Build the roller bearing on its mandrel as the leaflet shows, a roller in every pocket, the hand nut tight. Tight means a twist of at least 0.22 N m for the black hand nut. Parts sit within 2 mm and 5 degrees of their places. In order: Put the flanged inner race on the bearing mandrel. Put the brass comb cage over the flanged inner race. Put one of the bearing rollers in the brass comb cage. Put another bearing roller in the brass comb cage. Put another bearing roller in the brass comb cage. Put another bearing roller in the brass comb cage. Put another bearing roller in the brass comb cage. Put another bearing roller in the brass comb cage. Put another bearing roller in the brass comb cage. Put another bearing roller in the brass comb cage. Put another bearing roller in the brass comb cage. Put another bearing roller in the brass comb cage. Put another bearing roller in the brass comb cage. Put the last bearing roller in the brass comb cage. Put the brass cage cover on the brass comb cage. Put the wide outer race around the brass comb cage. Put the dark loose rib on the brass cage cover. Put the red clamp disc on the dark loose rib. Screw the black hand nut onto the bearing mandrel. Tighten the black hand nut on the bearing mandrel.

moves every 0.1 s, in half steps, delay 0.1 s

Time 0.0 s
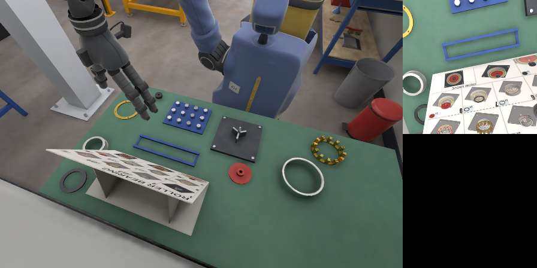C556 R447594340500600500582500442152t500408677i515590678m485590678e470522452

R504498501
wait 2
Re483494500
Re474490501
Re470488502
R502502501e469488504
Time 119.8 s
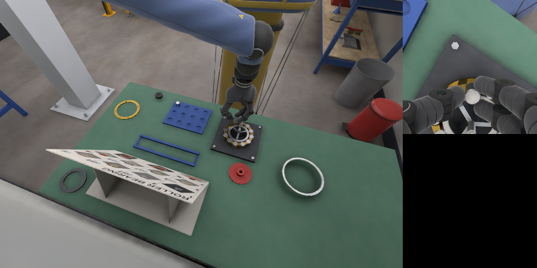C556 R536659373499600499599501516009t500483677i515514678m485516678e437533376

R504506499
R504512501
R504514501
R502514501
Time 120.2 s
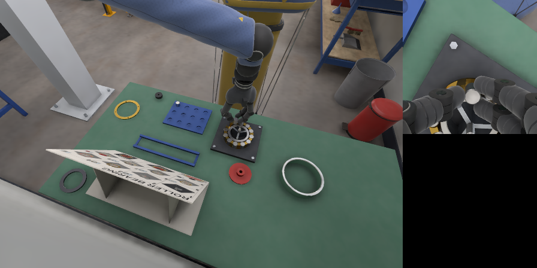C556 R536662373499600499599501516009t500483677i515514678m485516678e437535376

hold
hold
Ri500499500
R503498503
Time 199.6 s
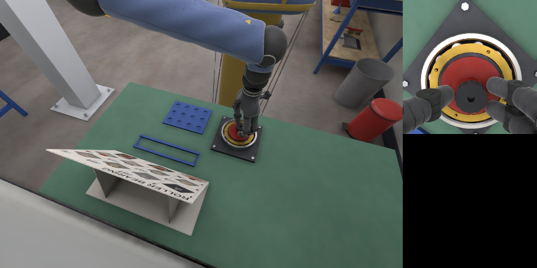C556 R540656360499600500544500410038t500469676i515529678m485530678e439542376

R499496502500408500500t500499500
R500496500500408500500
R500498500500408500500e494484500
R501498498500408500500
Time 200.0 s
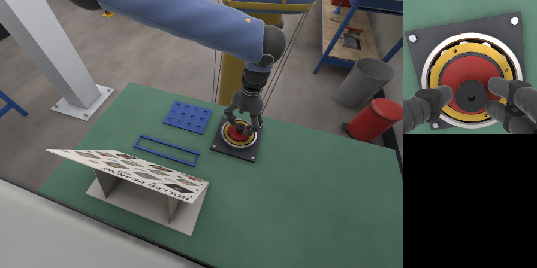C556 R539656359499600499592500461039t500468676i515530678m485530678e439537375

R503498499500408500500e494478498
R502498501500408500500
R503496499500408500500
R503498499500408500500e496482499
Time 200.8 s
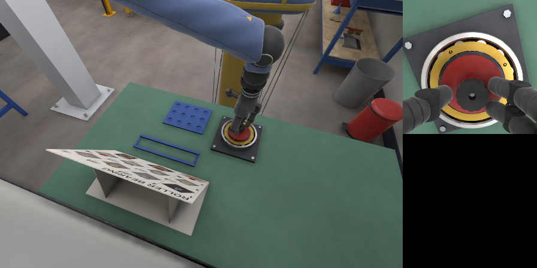C556 R540656358501600499551500586040t500468676i515531678m485530678e441528372

R504498501500408500500e504478495
R504498501501408498500
R504496501500408500500
R506498502500408500500e512478491
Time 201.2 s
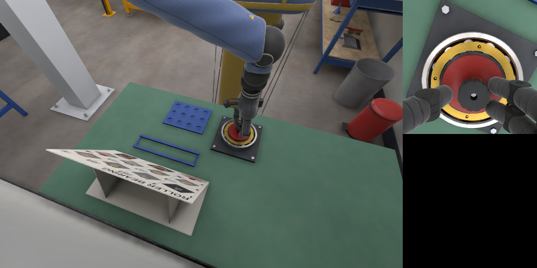C556 R540656358501600500481500598040t500468676i515531678m485530678e443524371

R506498502500406500500
R505496504500406500500
R505496504500404500500e506478494
R503498503500404500500e512472491
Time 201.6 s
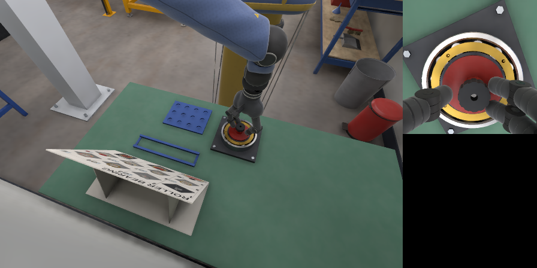C556 R541656358500600501420500560040t500468676i515531678m485530678e446518368

R502498505500404500500
R504498506501404498500m500501500e511476493
R502498505501404498500
R502496505500404500500
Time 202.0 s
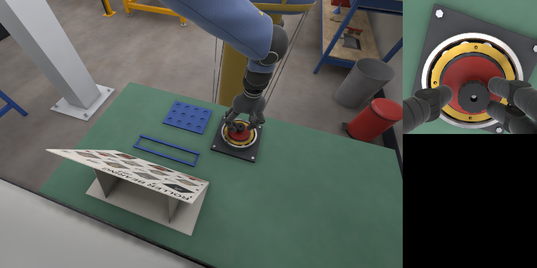C556 R541657359500600501401500490040t500468676i515531678m485531678e450512366

R501496504500404500500e513472494
R502498505500404500500
R501498504500404500500
R501496503500410500500e515474495
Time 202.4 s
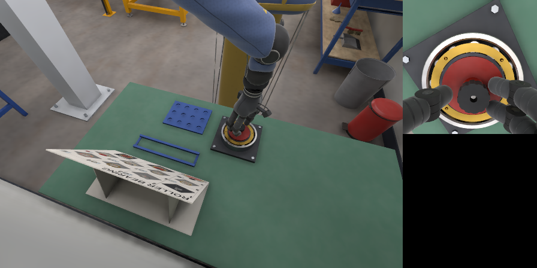C556 R541656359499600501434500425040t500468676i515531678m485531678e454506364

R501498504500446500500
R501498503500482500500
hold
hold
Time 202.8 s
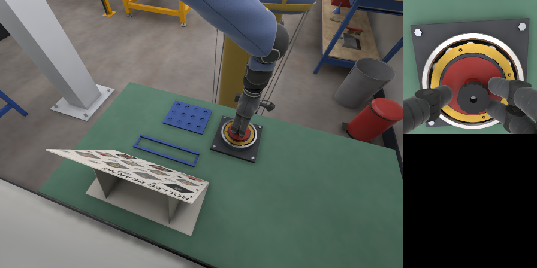C556 R541656360499600500455500411040t500468676i515531678m485531678e456504364

Rt500504500i500497500m500496500
Ri500496500m500495500
Rt500504500m500495500
Rt500504500i500496500m500499500
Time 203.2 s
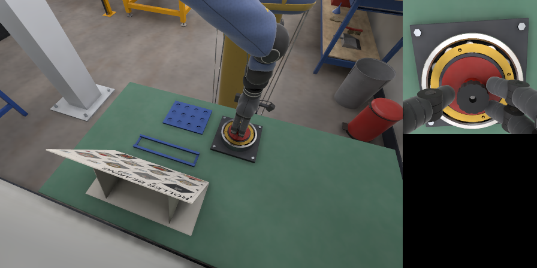C556 R541656359499600500455500411033t500472676i515527678m485528678e456504364

Rt500504500i500496500
Rt500504500i500496500
Rt500503499i500498500m500495499
Rt500512496i500491497m500488497
Rt500516494i500488496m500484495
Ri500488496
R503496503500508500500t500517494i500487496m500484495
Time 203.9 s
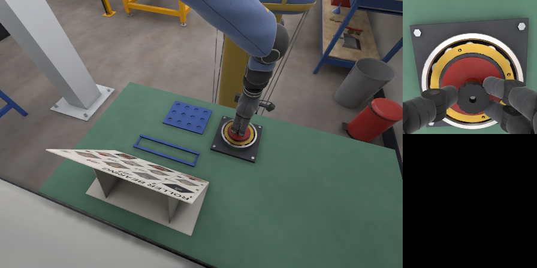C556 R541657359499600500455500411027t500476676i515524677m485527678e456504364

R504496501500542500500
R504498499500578500500t500519493i500486496m500482495
R504496499500594500500t500521492i500484495m500480494e478526509
R504496499500598500500t500522490i500483494m500479493
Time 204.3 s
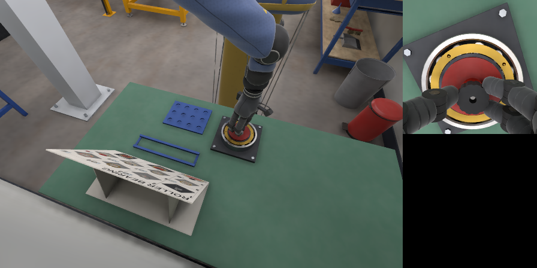C556 R541656359499600501417500444027t500476676i515524678m485527678e453508365

R504498499500598500500t500522491
R503496499500596500500e477528511
R503496499500596500500
R503496499500596500500
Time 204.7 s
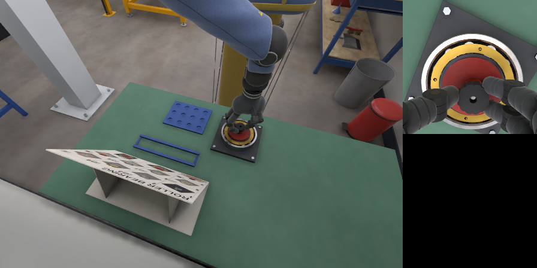C556 R541657358500600501401500515026t500477676i515524677m485527678e448514367

R503496499500596500500
R502496501500598500500e483524511
R502496501500598500500
R504496501500596500500
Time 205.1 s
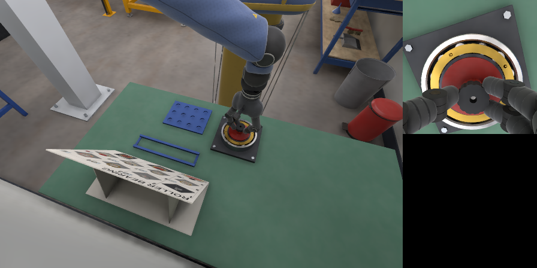C556 R540657358501600501439500579026t500477676i515524677m485527678e444520369

R502496501499594502500
R504496501500592500500e490522509
R504496501500592500500
R504496501500592500500
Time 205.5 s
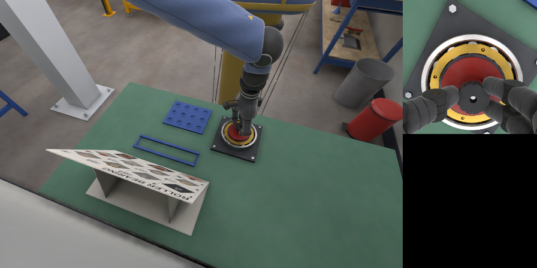C556 R539657358501600500506500600026t500477676i515524677m485527678e441525371

R504496501500592500500
R504496501500594500500e490520509
R504496501499594502500
R506496502499592502500
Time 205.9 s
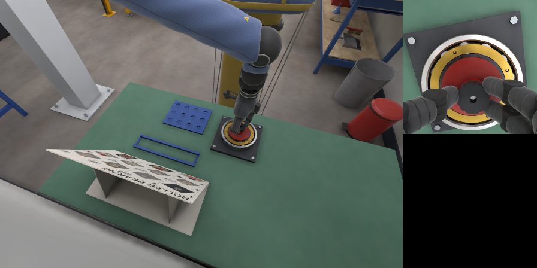C556 R539657359501600500571500571026t500477676i515524677m485527678e439530373

R506496500498592499500
R504496499498592499500e493518508
R506496500500594500500
R506496500500594500500
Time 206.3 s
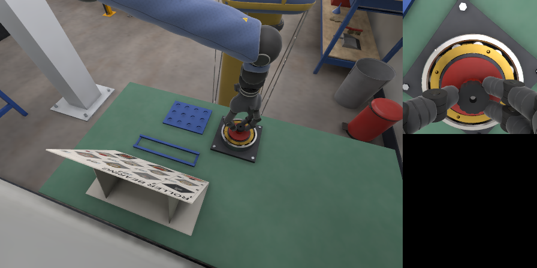C556 R539657360500600499600500507026t500476676i515523677m485527678e438535375

R506496500500592500500e495518507
R506496500500592500500
R504496499499594502500
R504496499499594502500e499516504
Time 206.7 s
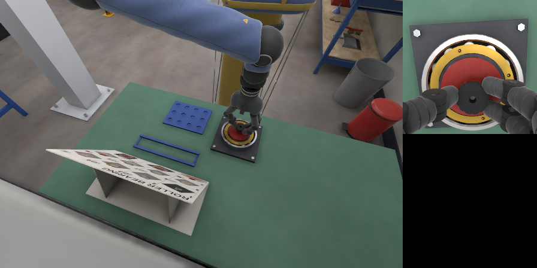C556 R539657360499600499580500439026t500476676i515523677m485526678e438540376

R506496500500592500500
R505496498500592500500e498516506
R505496498498578499500
R504496499497542501500
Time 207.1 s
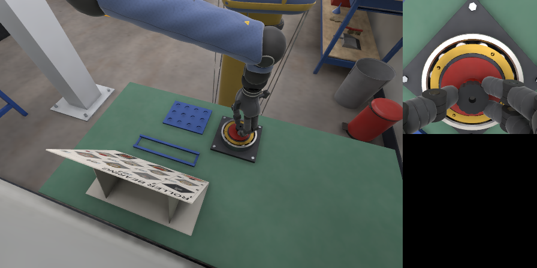C556 R540657360499600500525500403026t500476676i515523677m485526678e438543376

hold
R503496499500500500500
hold
hold
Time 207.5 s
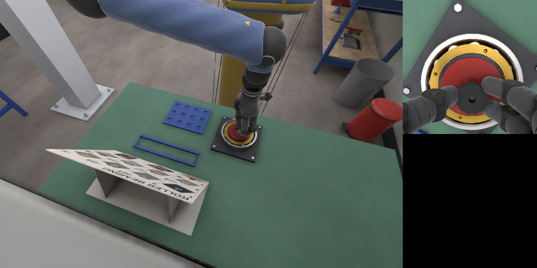C556 R540657360499600500519500402026t500476676i515523677m485526678e439543376

Rt500514495i500491497m500488497
Rt500502499i500498499m500498499
Rt500499500i500501500m500501500
Rt500498500i500503500m500503500
Rt500498500i500504500m500504500
R501498503t500497500i500504500m500504500
Ri500503500m500502500
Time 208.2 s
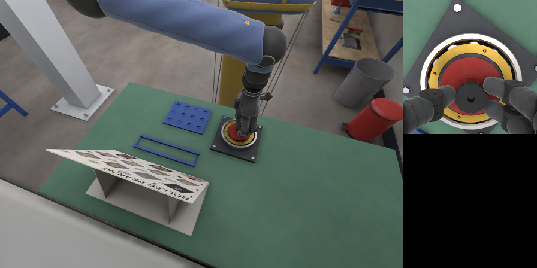C556 R540657360499600500520500402034t500471677i515526677m485529678e439543376

hold
Rt500498500i500502500
hold
R501498503500486500500
R501498503500448500500i500501501e496490501
R499498502500418500500
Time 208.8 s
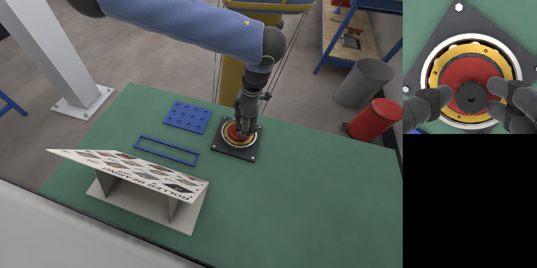C556 R540657360499600500530500404039t500468677i515529678m485531678e438542376

R500496500500408500500i500501500e496482499
R501496498500408500500
R498496499500408500500e496480499
R500498500500408500500
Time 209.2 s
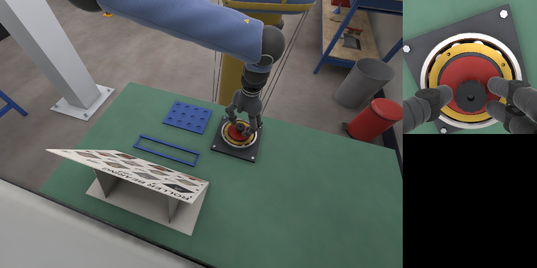C556 R539657360499600499584500446040t500468677i515530678m485531678e438538375

R501496498498408499500
R500498500498408499500e496482501
R503498499500408500500
R503496499500408500500
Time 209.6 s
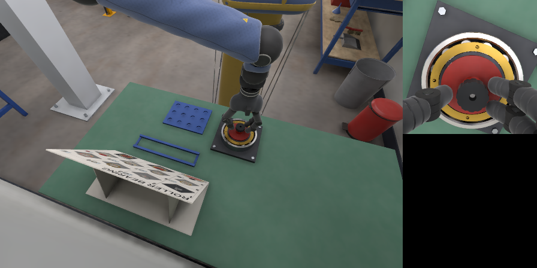C556 R539657359500600499599500515040t500468677i515530678m485531678e439534374

R503498499500408500500e501480496
R503498499500408500500
R504496499500408500500
R505496498498408499500e504478495
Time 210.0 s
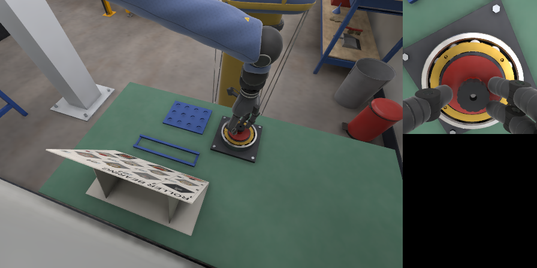C556 R539657358501600500564500577040t500468677i515530678m485531678e440530373

R504496499498408499500
R506498502500408500500
R506498502500408500500e509478493
R504498501500408500500
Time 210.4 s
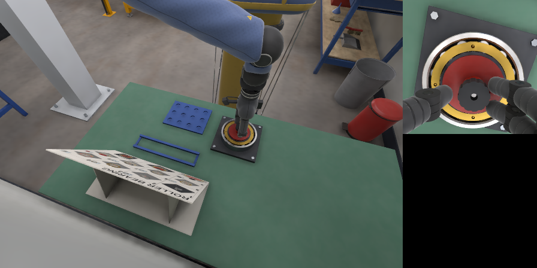C556 R540657358501600500498500600040t500468677i515531678m485531678e442524371

R506496502500408500500
R506496502500406500500
R505496504500404500500e512474491
R505498504500404500500
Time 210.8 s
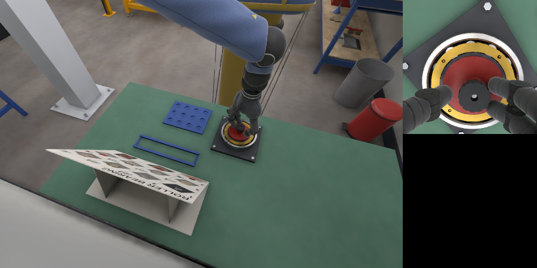C556 R541656358501600501432500573040t500468677i515531678m485531678e446519369

R505496504500404500500
R504498506500404500500
R502498505501404498500e513472492
R502498505501404498500
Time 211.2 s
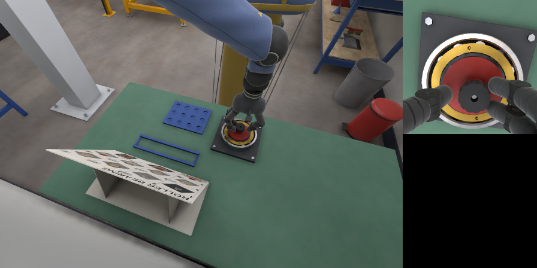C556 R541657359500600501400500507040t500468677i515531678m485531678e449513366

R502496505498404499500
R501496504498404499500e517474493
R501496504500404500500
R500498506500404500500
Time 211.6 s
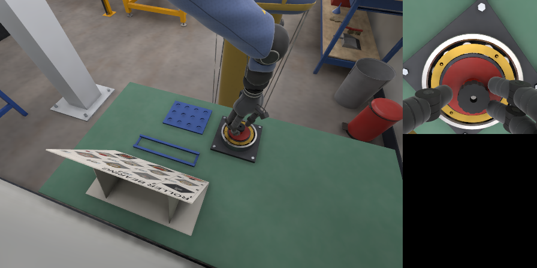C556 R541657359499600500422499437040t500468677i515531678m485531678e454507365

R501498504500430500500
R501496503500470500500
hold
hold
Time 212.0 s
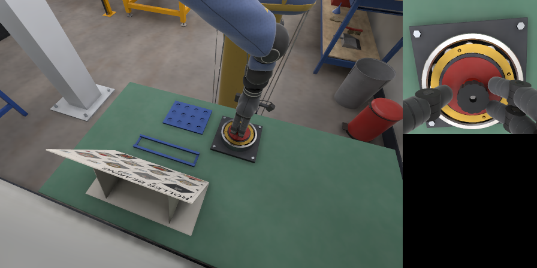C556 R541656360499600500454500411040t500468677i515531678m485531678e455505364

R504498501500500500500t500501500m500499500
Rt500505500i500496500m500494500e500500500
hold
R501498503t500505500i500496500m500494500
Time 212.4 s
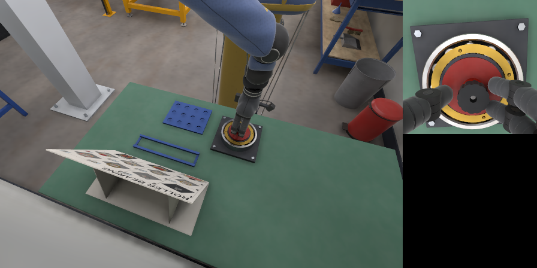C556 R541656359499600500454500411036t500471677i515529678m485529679e455504364

Rt500505500i500496500m500500499
Rt500505500i500496500
Rt500501500i500501500m500498499
Rt500508497i500494498m500490498
Rt500514494i500489496m500485496
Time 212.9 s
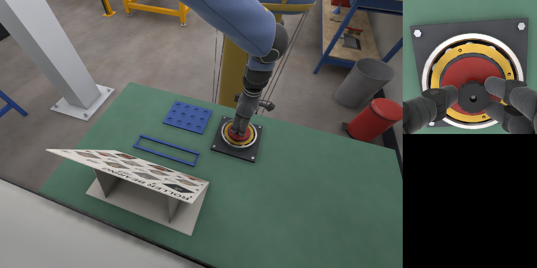C556 R541656360499600500454500411028t500476676i515526678m485527678e455504364

Rt500516494i500486496m500484496
hold
R504496501500526500500
R504496499500564500500
R504498499500588500500t500517493i500487496m500483495e483522507
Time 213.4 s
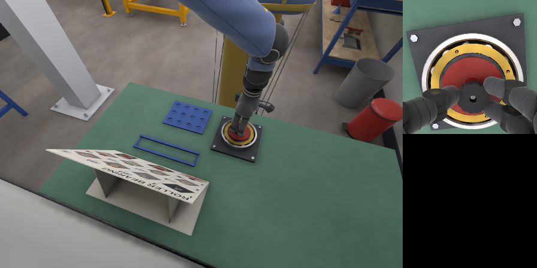C556 R541656359499600500435500424027t500476676i515525677m485526678e453507365

R504498499500596500500t500520492i500485495m500482494
R504496499502596501500t500523490i500483494m500480493
R503496499502598501500
R503498499500598500500
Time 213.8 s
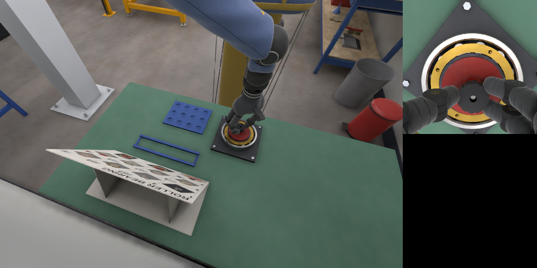C556 R541657359500600502401500489026t500477676i515525677m485526678e450513366

R503496499499598502500t500522491e480526510
R503496499499598502500
R503496499500596500500
R502496501500596500500e478528513
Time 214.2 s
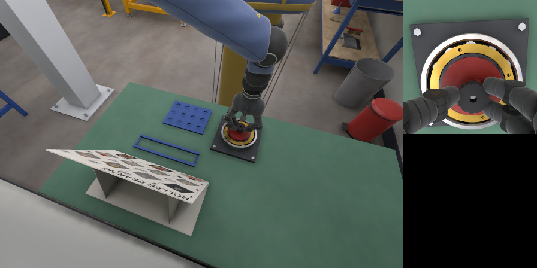C556 R540657358500600501420499560026t500477676i515525677m485526678e445519369

R502496501500594500500
R502496501500594500500
R504496501499594502500e484520509
R504496501499594502500
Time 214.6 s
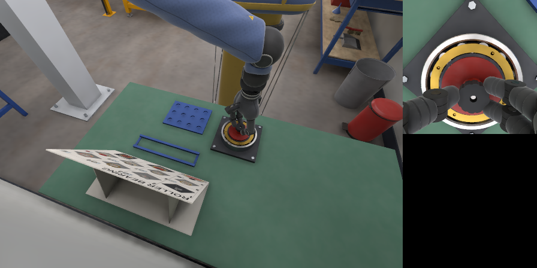C556 R539657358501600501481499598026t500477676i515525677m485526678e442524371

R504496501500594500500
R504496501500592500500e485524512
R504496501500594500500
R504496501499594502500e491518507
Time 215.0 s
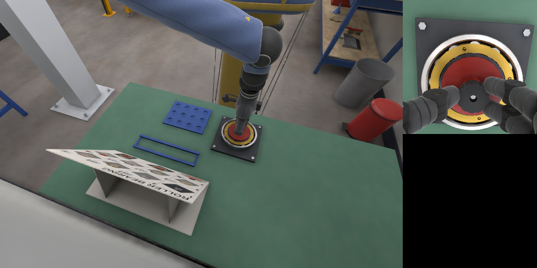C556 R539657358501600500551499586026t500477676i515525677m485526678e439529373

R504496501499594502500
R506496502500594500500
R506496502498594499500e490520509
R506496502499592502500
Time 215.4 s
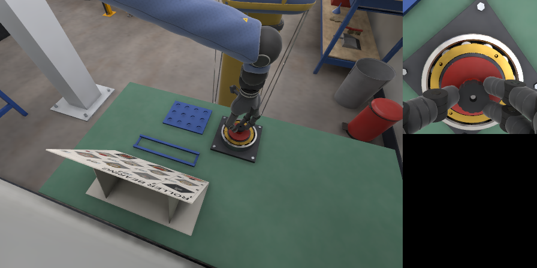C556 R539657359501600499595500530026t500477676i515525677m485526678e438534374

R506496502500590500500
R506496500500590500500e493518508
R506496500500592500500
R506496500500592500500
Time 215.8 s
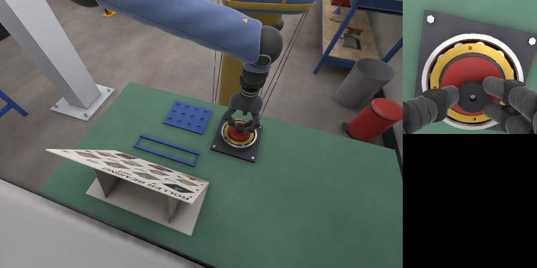C556 R539657360500600499593500463026t500476676i515524677m485525678e438538375

R506496500499594502500e499516504
R506498500499592502500
R506498500500560500500
R501496498498524499500t500524490i500489496
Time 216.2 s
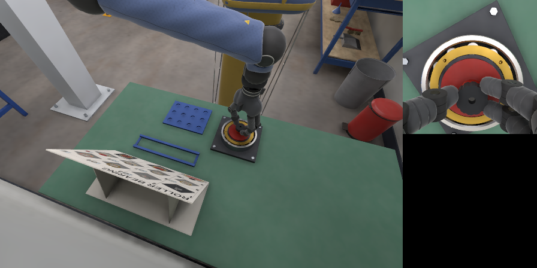C556 R540657360499600500556500417025t500476676i515520676m485527678e439542376

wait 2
Rt500519492i500492497m500483495
Rt500507498i500497499m500493499
Rt500499500i500501500m500501500
Rt500498500i500502500m500502500
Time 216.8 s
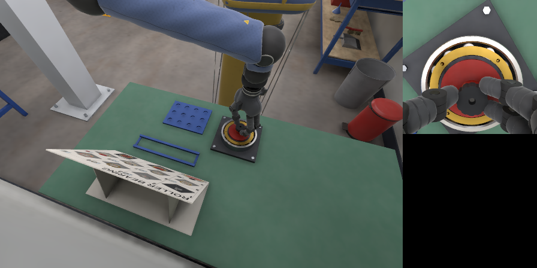C556 R540657360500600499554500416026t500475677i515520676m485527678e438542376

Rt500497500i500503500m500503500
Rt500497500i500503500m500504500
R500498500t500492500i500508501m500506500
R502498501i500510501m500504500
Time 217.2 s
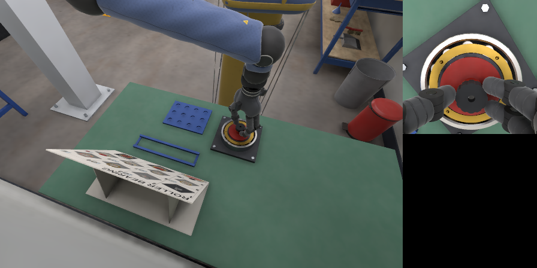C556 R540657360500600499553499415034t500471677i515525677m485531678e438542376

Rt500495500
Ri500504501
R503494503i500501500e501490498
R503474503e502452488
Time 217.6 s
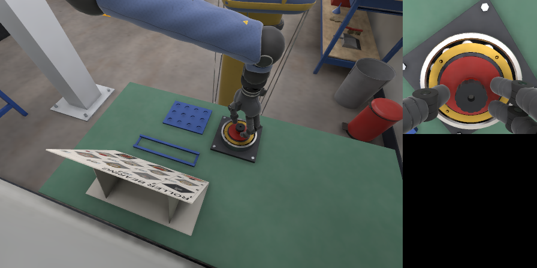C556 R540657360500600499553499415046t500465677i515534678m485534678e438541376

R501448503e507414481
R500428511e501398485
R500418519e495414496
R495424538e490418503
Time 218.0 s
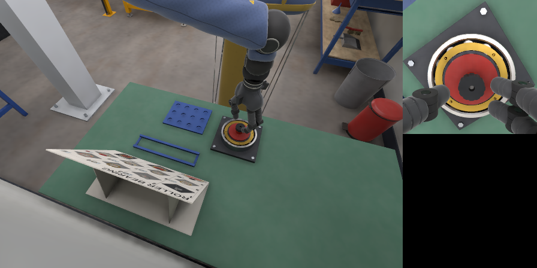C556 R539645361499600498553499415046t500465677i515534678m485534678e439521373

R489434560502500501500
R488446568e488428509
R490458562e501420504
R495472543e501450504
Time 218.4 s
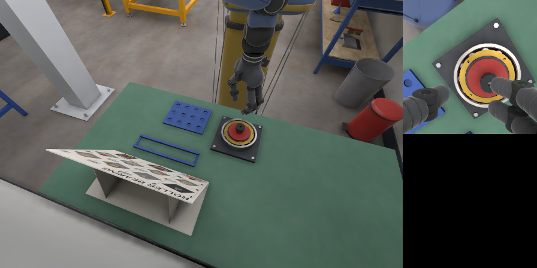C556 R537631373500600498553498415046t500465677i515534678m485534678e438504373

R500488519e496484505
hold
hold
hold
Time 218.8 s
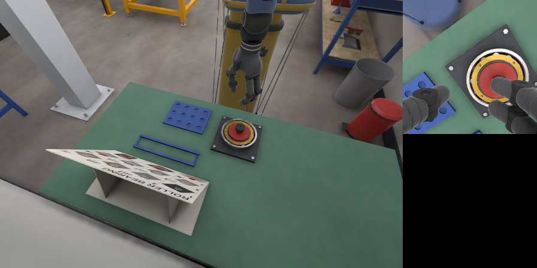C556 R536629377499600499553499415046t500465677i515534678m485534678e438501374

hold
hold
hold
hold
